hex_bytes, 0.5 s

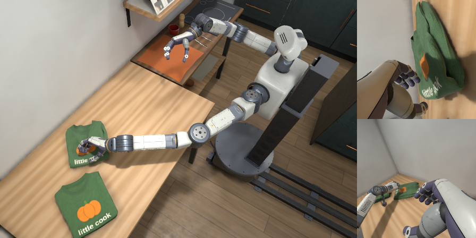R 43 805 892, -12 57 -81, -99 -13 6, 62, tips 15 8 124, 21 86 125, 4 85 125, -13 86 122, -28 88 109. L -344 1057 494, -65 61 -45, 60 4 -80, 42, tips 15 -18 124, 21 -75 125, 4 -75 125, -12 -77 122, -28 -79 109. Base. Camera 1917, 6 83 56, 100 -7 0

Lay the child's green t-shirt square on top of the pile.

80080080080080080058C8008008008008008008008008008008008008008008008C58038C07F28117828F5800800800800800800800800800800800800800800800800800800
